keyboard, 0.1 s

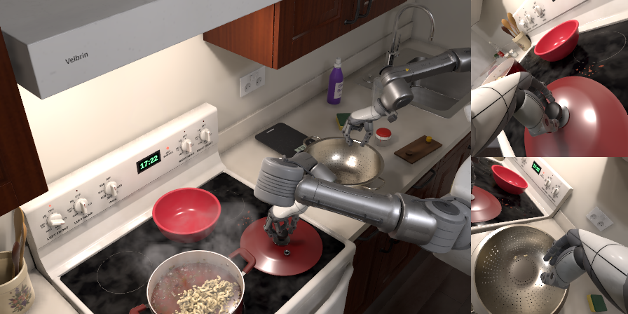R 416 1069 1512, -1 100 0, -94 0 33, 24, tips 15 30 134, 25 70 136, 7 71 135, -11 43 72. L 132 1182 1187, 0 100 0, 98 0 19, 36, tips 14 -22 134, 26 -74 135, 6 -74 135, -11 -46 60. Base. Camera 1248, -1 60 80, 100 1 0

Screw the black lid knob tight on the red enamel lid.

R> x8 thumb 1 -2 0 index 0 -2 0 middle 0 -4 0 L> z14 thumb 0 4 0 index 0 -5 0 middle 0 -7 0 ring 0 2 4
